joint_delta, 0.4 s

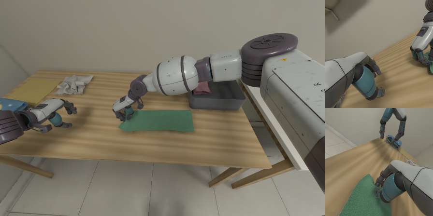R joints 116 14 -114 91 104 -30 -24, 640 212 819, 1 1 -100, -2 100 1, 2, tips 22 44 152, 31 68 154, 7 64 155. L joints 84 97 -81 135 22 -43 78, 560 437 927, 26 0 -97, -96 -9 -26, 44, tips 21 -26 153, 30 -90 155, 6 -91 154. Torso joints 442. Base. Head 0 49. Camera 212 0 1394, 66 0 -75, 0 -100 0

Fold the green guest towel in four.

R489541524525518518460498t503526490i498484493m500489495 L501501501500501500499501t500500500m500500500 B500500500
